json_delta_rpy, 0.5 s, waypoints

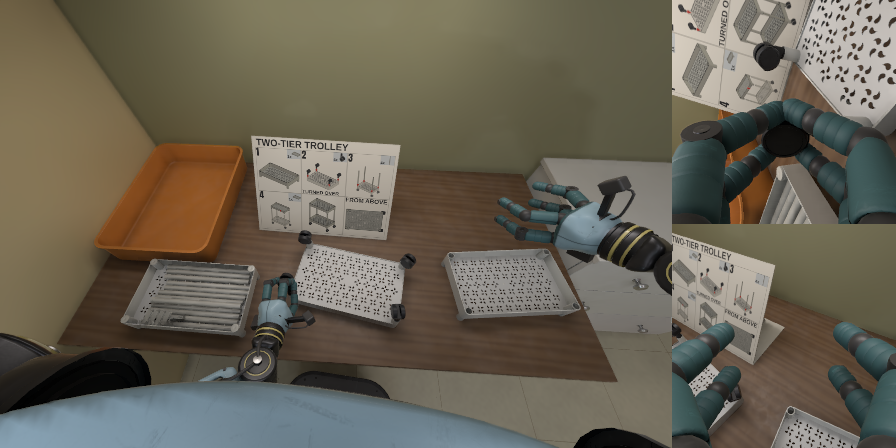R 470 -288 364, 75 52 -41, 57 -82 0, 69, tips 19 -43 131, 19 43 131, -19 43 131, -19 -43 131. L 345 168 117, 91 7 -41, -37 -28 -88, 0, tips 21 5 126, 19 -4 127, -19 -13 130, -19 16 130. Base. Head 8 56. Camera 121 9 749, 55 8 -83, 14 -99 0

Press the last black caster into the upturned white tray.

{"right": {"position": {"x": 0.3, "y": 0.0, "z": -0.1}, "thumb": {"thumb_x": 0.0, "thumb_y": -0.2, "thumb_z": 0.0}, "index": {"index_x": 0.0, "index_y": 0.4, "index_z": 0.0}, "middle": {"middle_x": 0.0, "middle_y": 0.4, "middle_z": 0.0}, "ring": {"ring_x": 0.0, "ring_y": -0.4, "ring_z": 0.0}}, "left": {"position": {"x": 6.4, "y": 3.7, "z": -8.3}, "thumb": {"thumb_x": -2.0, "thumb_y": -17.9, "thumb_z": -11.6}, "index": {"index_x": 0.0, "index_y": 30.8, "index_z": -24.7}, "middle": {"middle_x": 0.0, "middle_y": 39.0, "middle_z": -29.6}, "ring": {"ring_x": 0.0, "ring_y": -41.9, "ring_z": -30.3}}}
